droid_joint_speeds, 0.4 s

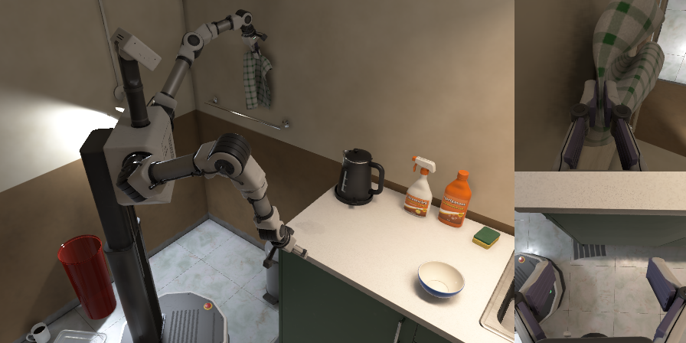R joints 124 24 110 94 -20 -162, 569 -273 127, 38 43 -82, 75 -66 0, 96. L joints 155 47 43 -47 -76 -78, 518 772 522, 29 28 -91, -65 -65 -41, 7. Torso joints 832. Camera 414 -1326 1128, 3 85 -53, 100 -6 -3

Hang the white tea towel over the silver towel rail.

[0.00, 0.00, 0.00, 0.00, 0.00, 0.00, 0.00, -0.02, 0.00, -0.04, 0.01, 0.01, -0.03, 0.93, 0.000]
